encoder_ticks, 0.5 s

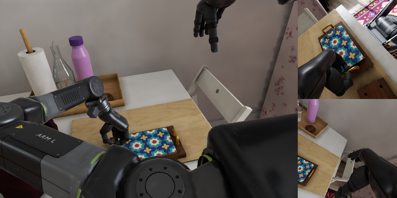R joints 130 14 -77 97 -93 102 -98, 437 22 409, 0 0 -100, 100 0 0, 96, tips 15 -12 123, 21 106 124, 4 106 125, -13 107 122, -28 104 102. L joints 104 59 -112 92 115 -70 -61, 448 317 60, -15 29 -95, 0 96 29, 0, tips 19 -36 106, 19 -53 108, 7 -45 63, -10 -43 56, -22 -42 51. Torso joints 205. Base. Camera -105 247 621, 82 -9 -57, -15 -99 -6
3525,2210,1170,3150,986,3210,930,96,15,-12,123,21,106,124,4,106,125,-13,107,122,-28,104,102,3237,2721,774,3089,3362,1247,1349,0,19,-36,106,19,-53,108,7,-45,63,-10,-43,56,-22,-42,51,205,0,0,2048

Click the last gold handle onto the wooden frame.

3525,2210,1170,3150,986,3210,930,96,15,-12,123,21,106,124,4,106,125,-13,107,122,-28,104,102,3233,2720,774,3089,3360,1250,1348,0,20,-47,100,22,-42,100,7,-45,63,-11,-43,55,-22,-42,50,205,0,0,2048
